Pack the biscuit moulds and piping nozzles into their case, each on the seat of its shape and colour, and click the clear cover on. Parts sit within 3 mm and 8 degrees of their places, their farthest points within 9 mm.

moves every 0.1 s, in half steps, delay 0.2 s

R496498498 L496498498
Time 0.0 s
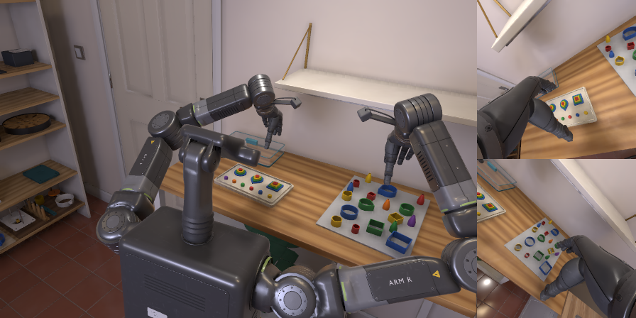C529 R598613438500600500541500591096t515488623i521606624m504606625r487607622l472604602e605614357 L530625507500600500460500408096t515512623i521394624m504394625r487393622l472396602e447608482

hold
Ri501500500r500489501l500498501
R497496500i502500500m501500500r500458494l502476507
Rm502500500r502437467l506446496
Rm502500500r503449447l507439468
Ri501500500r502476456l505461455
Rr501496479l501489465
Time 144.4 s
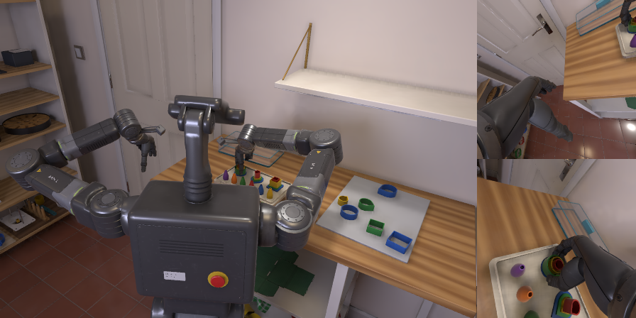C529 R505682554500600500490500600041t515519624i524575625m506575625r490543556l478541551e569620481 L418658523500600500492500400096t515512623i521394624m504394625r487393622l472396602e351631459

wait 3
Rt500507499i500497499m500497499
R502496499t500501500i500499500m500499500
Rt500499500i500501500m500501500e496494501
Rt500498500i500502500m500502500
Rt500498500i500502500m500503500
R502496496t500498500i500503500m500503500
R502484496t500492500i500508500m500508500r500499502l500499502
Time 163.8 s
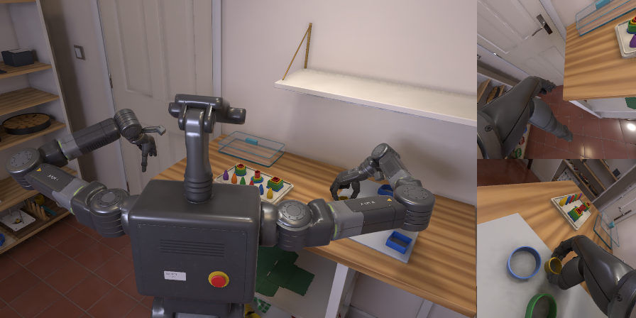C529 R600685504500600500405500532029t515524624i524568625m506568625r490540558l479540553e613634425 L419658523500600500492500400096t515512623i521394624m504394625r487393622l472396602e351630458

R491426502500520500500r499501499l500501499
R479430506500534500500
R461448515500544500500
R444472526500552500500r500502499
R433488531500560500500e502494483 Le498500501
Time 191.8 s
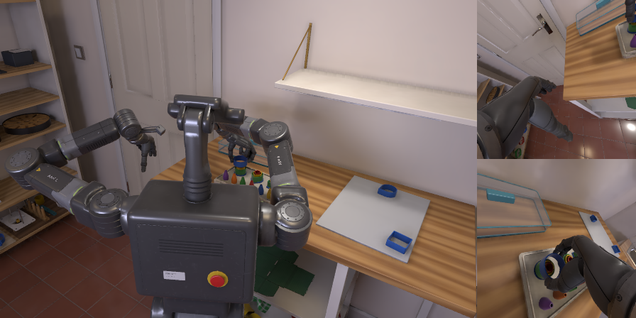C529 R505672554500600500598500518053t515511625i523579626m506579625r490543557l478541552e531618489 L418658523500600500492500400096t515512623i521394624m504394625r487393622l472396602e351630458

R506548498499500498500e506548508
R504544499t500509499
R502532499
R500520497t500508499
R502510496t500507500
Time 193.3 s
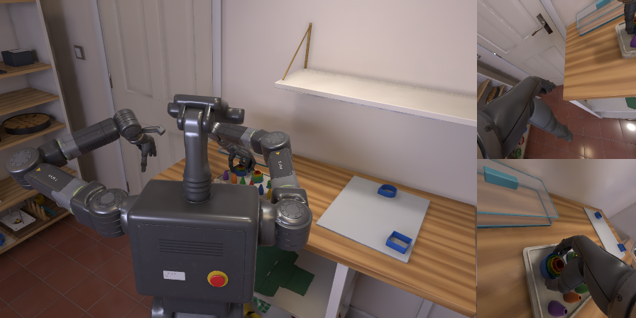C529 R505683554501600499598500518053t515511624i524579625m506580625r490543557l478541551e533627491 L418658523500600500492500400096t515512623i521394624m504394625r487393622l472396602e351630458

Rt500505500i500498500m500498500
R502496499t500501500i500501500m499500500
Rt500499500m499501500
Rt500499500i500502500m500502500
Rt500498500i500502500m500502500
Rt500497500i500503500m500503500
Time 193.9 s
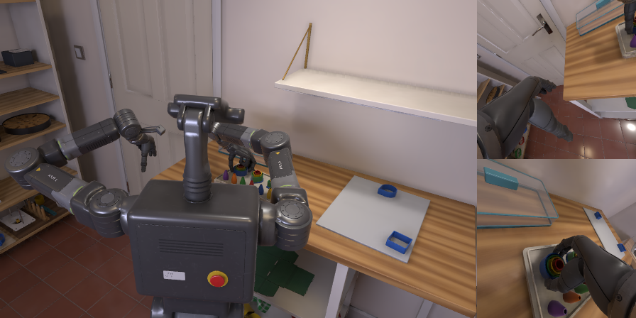C529 R505683554501600499598499518056t515509625i524581626m506581625r490543556l478542551e532627491 L418658523500600500492500400096t515512623i521394624m504394625r487393622l472396602e351630458

R502490496t500492500i500509500m500509500r500498503l501498502
R502478496t500488500i500514500m500514500r500499503l500499503
R503460498t500491500r500498506l501498505
R505444496500498500500r500500504l500499503
R515440486500496500500r500499503
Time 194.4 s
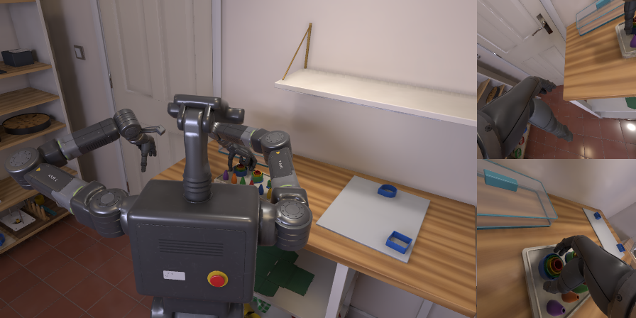C529 R505681554501600499598499518074t515501625i524590626m506590626r490542558l478541553e533626491 L418658523500600500492500400096t515512623i521394624m504394625r487393622l472396602e351630458

R529448475r500500502l500500502e544458488
R551466458501494502500r500500502e575452485
R573484441500492500500r500500502e600450473 Le500498500
R591496425500490500500r500500502l501500502e620460462 Le500506500
R603502415498488501500e632474451
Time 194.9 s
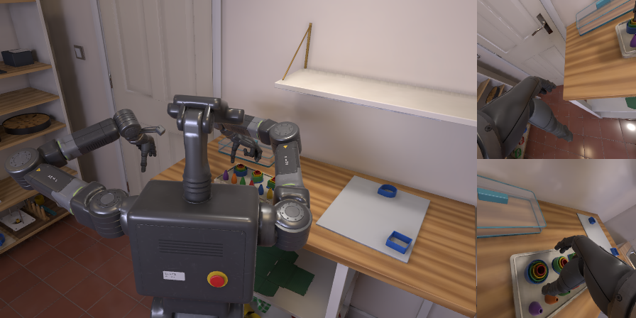C529 R510669550501600500598499521085t515497625i524596626m506596625r490541563l478540557e542617488 L418658523500600500492500400096t515512623i521394624m504394625r487393622l472396602e351630458

R607500409498486501500r500499501e635484439
R610500407500484500500r500499501e632490425
R610502407499484498500
R610500407499484498500
R609500408497482500500l500499501
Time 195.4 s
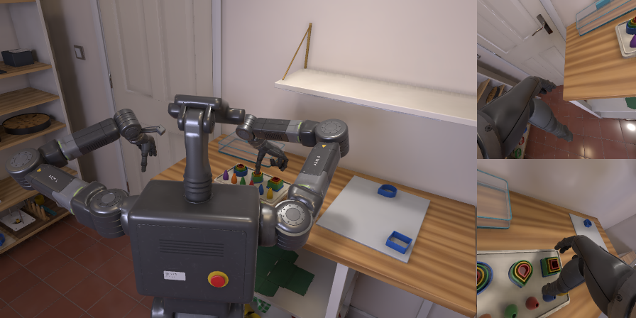C529 R536669529500600501595500532084t515497625i524596626m506596625r490540566l479540559e575610475 L418658523500600500492500400096t515512623i521394624m504394625r487393622l472396602e351630459

R611500409498482501500
R610500410500482500500e597536364
R610502407499482498500e586546350
R609500408499482498500
R607500409498484501500
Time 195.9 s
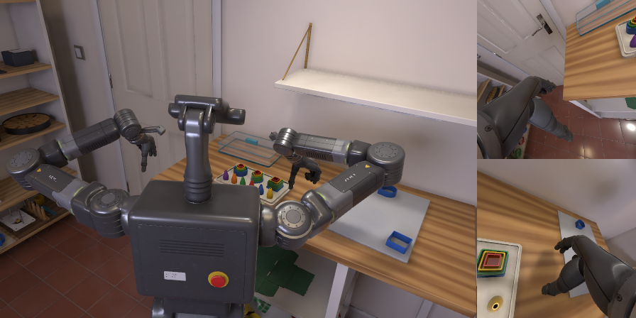C529 R564670506500600501589500546084t515497625i524596626m506596625r490540566l478539560e604616445 L418658523500600500492500400096t515512623i521394624m504394625r487393622l472396602e351630459

R609502408500484500500
R609502408500484500500
R609502408499484498500
R609500408499484498500e462612363
R608502411499486498500e451602384
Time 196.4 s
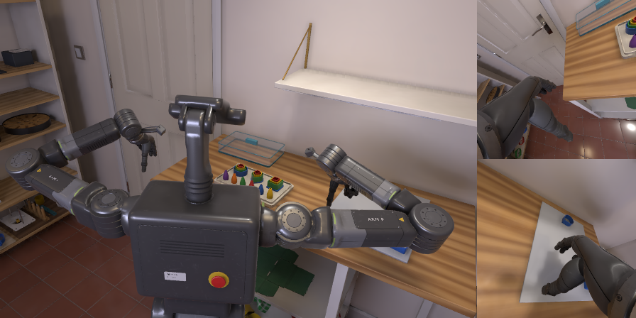C529 R591670483500600501580500559084t515497625i524596626m506596625r490540566l478539560e615639403 L419658523500600500492500400096t515512623i521394624m504394625r487393622l472396602e351630459

R607506412499486498500e444586404
R602512416499488498500e445566419
R589518426499488498500e451548437
R569522442499492498500e462532454
R549518459499494498500e474522472
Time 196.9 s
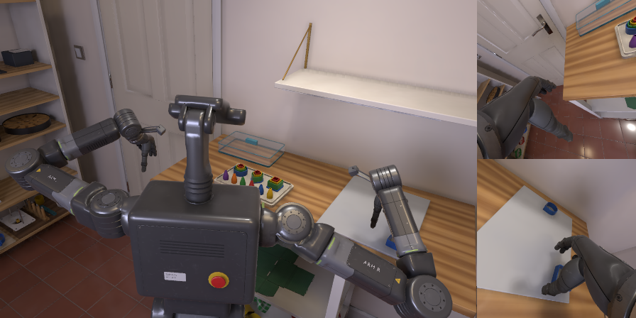C529 R619671460500600501572500569084t515497625i524596626m506596625r490540566l478539560e603663375 L418658523500600500492500400096t515512623i521394624m504394625r487393622l472396602e351630458

R528512478
R512506493
hold
hold
R498498501
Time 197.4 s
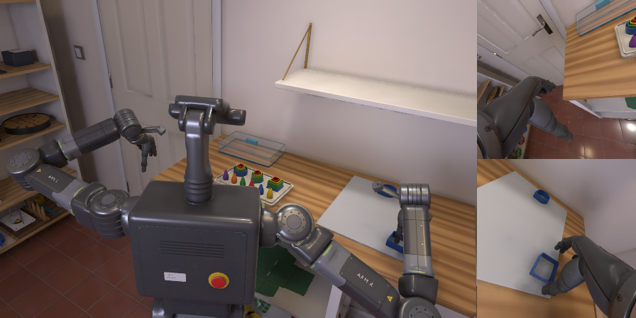C529 R631676450500600500569500572084t515497625i524596626m506596625r490540566l478539560e597668368 L419658522500600500492500400096t515512623i521394624m504394625r487393622l472396602e351630459

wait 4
R498498504
R495498506
hold
hold
hold
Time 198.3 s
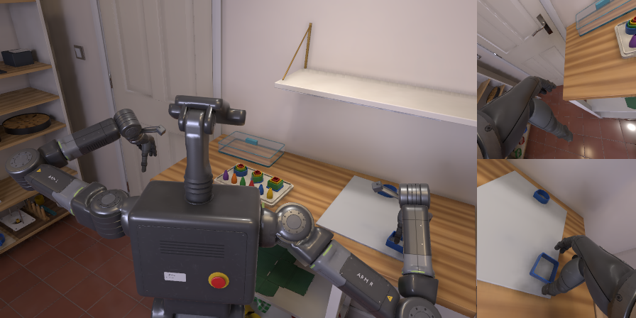C529 R630676450500600500569500572084t515497625i524596626m506596625r490540566l478539560e597668368 L419658522500600500492500400096t515512623i521394624m504394625r487393622l472396602e351630459

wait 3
R498516504t500505500i500495500m500495500
R497532502t500511500i500490500m500489500
R497538502t500511500i500489500m500488500
R498532501t500510500i500490500m500489500
R498524501t500503500i500496500m500495500e490512497
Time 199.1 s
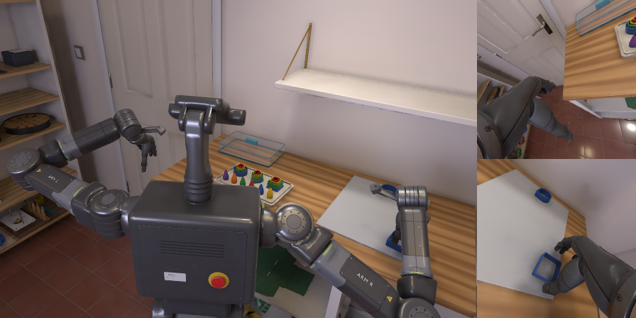C529 R630679451500600500569500572075t515502625i524591626m506591625r490540566l478539560e596668367 L418658522500600500492500400096t515512623i521394624m504394625r487393622l472396602e351630459

R498514501t500503500i500496500m500496500
Rt500501500i500499500m500499500
R500502503t500507499i500497499m500497499r500500498l500501498
Rt500513499i499495499m500494498r500500497l501500497
Rt501514499i499494500l501501497
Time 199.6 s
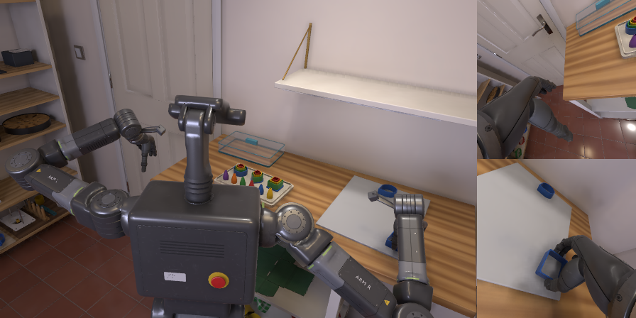C529 R630684451500600500569500572058t515509625i524582626m506582626r490540566l478539560e594670365 L418658522500600500492500400096t515512623i521394624m504394625r487393622l472396602e351630459

Rt501515499i499492500m500491499r500500497l501501497
Rr500500497
Ri500492499l500500498
Rr500500497l500500498
hold
Rr500501497l500501498
hold
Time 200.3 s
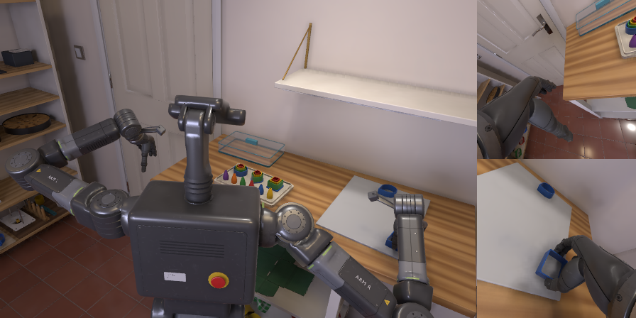C529 R630685451500600500569500572055t515510624i524581625m506580625r490540560l479540554e594670365 L418658522500600500492500400096t515512623i521394624m504394625r487393622l472396602e351630459

R498488501
R498468501m500493499r500501498l500501498
R500446503
R496428505e527478525
R485432514t500514499i499494500r499502499e530478532
R470448526500498500500
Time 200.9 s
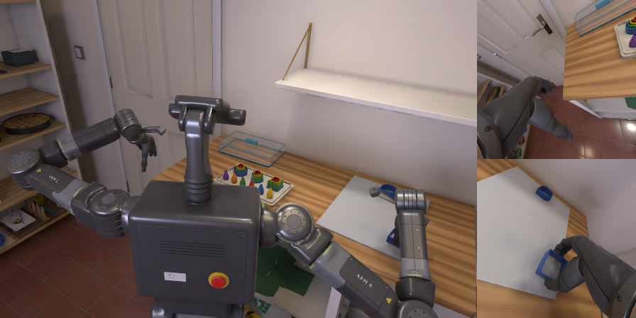C529 R630679451500600500569500572055t515510624i524581625m506581625r490541557l478542551e596668366 L419658522500600500492500400096t515512623i521394624m504394625r487393622l472396602e351630459

R449470545
R428486564500498500500t501514499
R410496580500496500500i500493499e538462552
R399500588e543450568
R393498593500496500500e546436586
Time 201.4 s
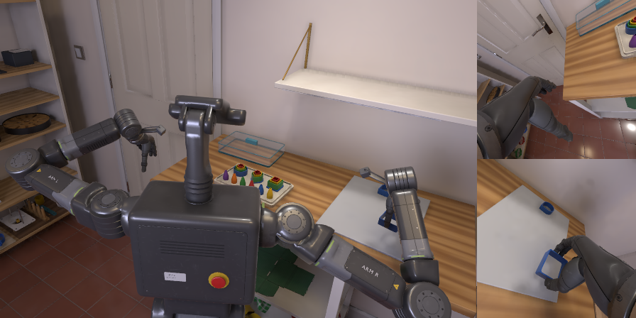C529 R620668459500600500569499573055t515510624i523581626m506581625r489543556l478542551e603661374 L419658522500600500492500400096t515512623i521394624m504394625r487393622l472396602e351630459

R391498595500494500500
R393498593501494502500
R391498595
R393500593501496502500
R391498595501494502500
